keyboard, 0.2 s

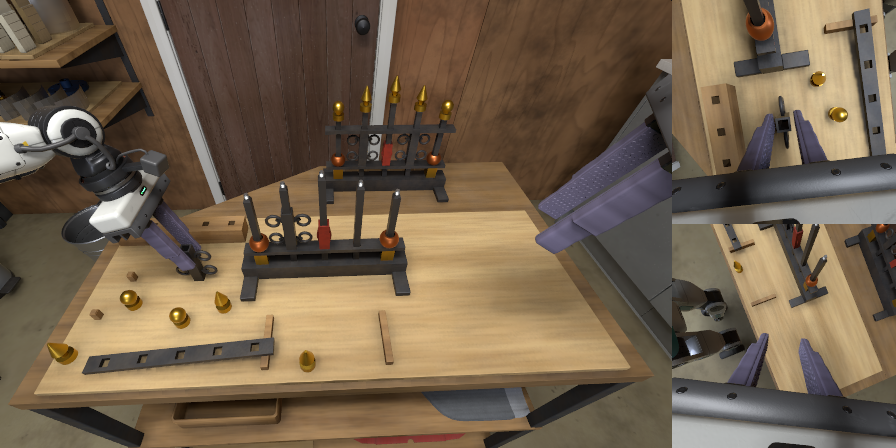R 238 241 236, -30 94 16, 46 0 89, 47. L -270 449 356, 26 97 1, 4 0 -100, 30. Base. Head -3 46. Camera 532, 0 72 70, 100 0 0

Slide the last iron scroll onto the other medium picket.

L> x29
